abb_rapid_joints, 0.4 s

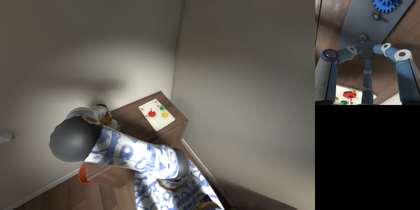R joints -66 41 -51 113 44 49 -10, 435 192 83, -2 1 -100, 100 0 -2, 27, tips 0 -21 147, 18 11 147, -18 11 147. Torso joints 532. Base. Camera 7 111 754, 57 -34 -75, -51 -86 0
MoveAbsJ [-66.3,40.9,-51.2,112.8,44.3,48.8,-9.7], vmax, fine, tool0;
g_MoveTo 26.6;
Set_thumb [0.0,-21.2,146.7];
Set_index [18.5,10.9,146.8];
Set_middle [-18.4,10.7,146.7];
Set_torso [532.5];
Set_base [0.0,0.0,0.0];

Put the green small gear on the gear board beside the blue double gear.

MoveAbsJ [-54.9,38.8,-52.2,116.8,43.8,46.7,-23.6], vmax, fine, tool0;
g_MoveTo 26.5;
Set_thumb [0.0,-21.0,146.6];
Set_index [18.0,10.4,146.8];
Set_middle [-18.5,10.9,146.6];
